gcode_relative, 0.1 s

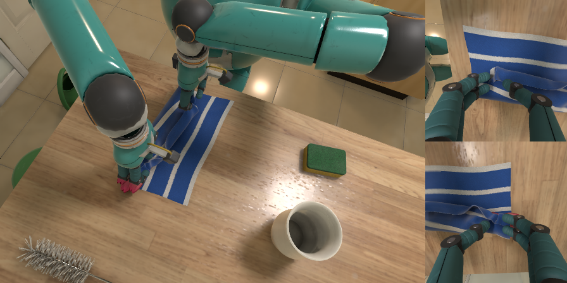R 565 61 80, 0 0 -100, 100 6 0, 21, tips 0 -19 145, 12 18 147, -12 18 146. L 366 76 56, 1 1 -100, 100 6 1, 21, tips 0 20 145, 12 -18 147, -12 -19 146. Base. Camera 688 223 614, -39 -9 -92, -40 91 8

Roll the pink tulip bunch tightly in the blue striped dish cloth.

T1 G91 G1 X-8.0 Y-0.9 Z8.3 A0.8 B-0.7 C2.0 S9.9
T1 M100 (thumb) 0.0 -1.0 0.1
T1 M100 (index) 0.0 2.2 -0.1
T1 M100 (middle) 0.0 2.2 0.0
T2 G91 G1 X-0.3 Y5.2 Z14.2 A0.0 B0.0 C0.0 S24.3
